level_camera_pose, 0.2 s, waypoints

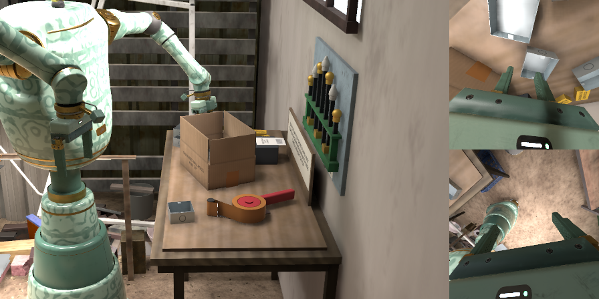R -349 554 1244, 2 100 0, -28 0 -96, 110. L -54 795 2162, 16 98 -12, 60 0 80, 44. Base. Camera 1693, 1 38 92, 100 -2 0
R413638561502600500472500404110 L486699791516598488560500580044 B500500500

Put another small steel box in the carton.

L487706791516598488559500581044
